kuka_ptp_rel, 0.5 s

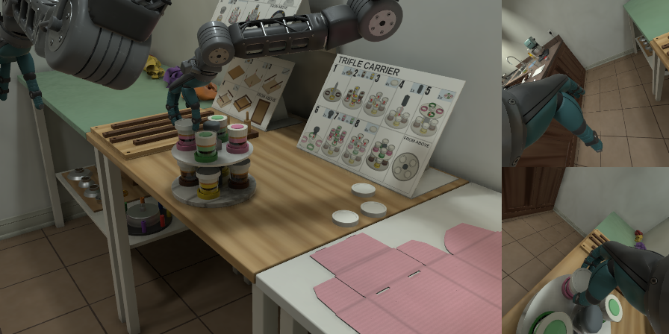R joints 5 25 -42 99 -12 -67 65, 460 -157 172, 0 0 -100, 96 -26 0, 54, tips 15 9 124, 24 77 125, 6 78 125, -10 43 56. L joints 28 15 -32 82 9 -66 31, 632 148 282, 0 0 -100, -100 0 0, 96, tips 15 12 123, 21 -106 124, 4 -106 125, -13 -107 122. Torso joints 768. Base. Camera -246 750 551, 46 -79 -40, -87 -50 -1

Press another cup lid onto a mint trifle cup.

R: PTP_REL {A1 -3.09, A2 0.87, A3 1.93, A4 6.80, A5 -1.56, A6 -6.40, A7 2.26}
R: GRIP(76.7)
R: SET_thumb({thumb_x 0.2, thumb_y -6.9, thumb_z 0.1})
R: SET_index({index_x 0.2, index_y 14.6, index_z 0.6})
R: SET_middle({middle_x 0.0, middle_y 13.6, middle_z 0.1})
R: SET_ring({ring_x 0.0, ring_y -2.3, ring_z 8.5})
